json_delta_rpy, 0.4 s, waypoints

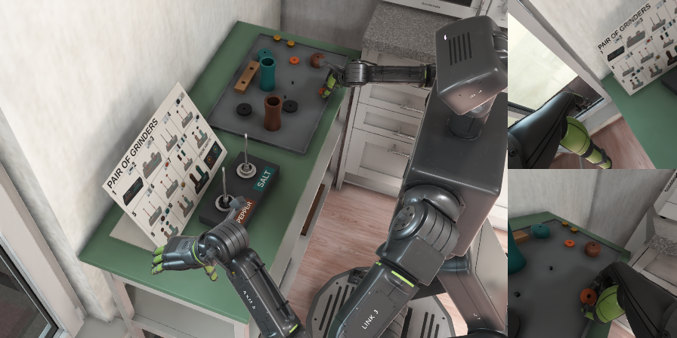R 409 -495 804, 37 7 -93, 19 -98 0, 17, tips 16 23 124, 15 66 125, 6 44 70, -10 40 62, -21 40 56. L 474 369 1025, 0 0 -100, -100 0 0, 96, tips 15 12 123, 21 -106 124, 4 -106 125, -13 -107 122, -28 -104 102. Base. Camera 135 848 2085, 23 -58 -78, -93 -36 0

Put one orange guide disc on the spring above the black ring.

{"right": {"position": {"x": 1.0, "y": 3.1, "z": 12.9}, "rotation": {"roll": -0.6, "pitch": -0.1, "yaw": 0.0}, "grip": 0.03, "thumb": {"thumb_x": -0.2, "thumb_y": 9.7, "thumb_z": -1.7}, "index": {"index_x": 0.9, "index_y": -7.9, "index_z": -1.8}, "middle": {"middle_x": 0.0, "middle_y": 0.0, "middle_z": -4.5}, "ring": {"ring_x": 0.0, "ring_y": 0.5, "ring_z": -4.4}, "little": {"little_x": 0.0, "little_y": 0.1, "little_z": -2.3}}, "left": {"position": {"x": 0.5, "y": 0.0, "z": -0.1}}, "base": {"forward": 0.0, "left": 0.1, "turn_left": 0.0}}
